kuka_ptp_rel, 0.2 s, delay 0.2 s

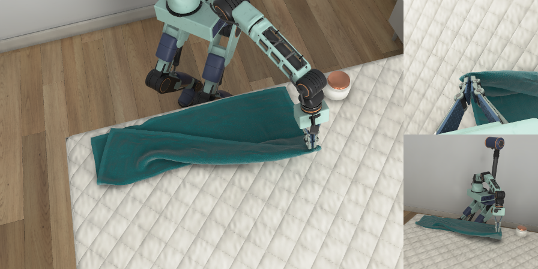R joints -62 67 15 39 -15 62 27, 322 694 785, 9 21 -97, 71 -70 -8, 4. Torso joints 236. Camera 1014 790 2039, -37 -31 -88, -52 85 -8

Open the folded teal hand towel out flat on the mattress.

PTP_REL {A1 0.02, A2 4.40, A3 -0.72, A4 -3.09, A5 -0.54, A6 -5.49, A7 -0.09}
GRIP(2.7)
